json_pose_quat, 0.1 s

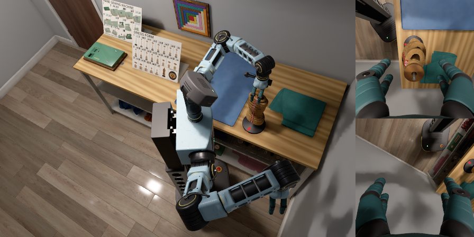R 333 -341 491, 0 0 -100, 0 100 0, 112, tips 19 -66 131, 19 66 131, -19 66 131, -19 -66 131. L 380 221 344, 0 2 -100, 50 87 2, 95, tips 19 55 131, 19 -56 131, -19 -56 131, -19 56 132. Base. Camera 140 -591 1504, -14 51 -85, 99 1 -16
{"right": {"position": [0.333, -0.341, 0.491], "rotation": [0.001, 0.001, -1.000, -0.001], "gripper": 0.112, "thumb": [0.019, -0.066, 0.131], "index": [0.019, 0.066, 0.131], "middle": [-0.019, 0.066, 0.131], "ring": [-0.019, -0.066, 0.131]}, "left": {"position": [0.380, 0.221, 0.344], "rotation": [0.003, -0.258, -0.966, -0.009], "gripper": 0.095, "thumb": [0.019, 0.055, 0.131], "index": [0.019, -0.056, 0.131], "middle": [-0.019, -0.056, 0.131], "ring": [-0.019, 0.056, 0.132]}, "base": [0.000, 0.000, 0.000]}

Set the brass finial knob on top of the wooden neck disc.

{"right": {"position": [0.332, -0.342, 0.491]}, "left": {"position": [0.374, 0.232, 0.388], "rotation": [0.003, -0.254, -0.967, -0.009], "gripper": 0.076, "thumb": [0.019, 0.043, 0.131], "index": [0.019, -0.045, 0.131], "middle": [-0.019, -0.045, 0.131], "ring": [-0.019, 0.045, 0.132]}}
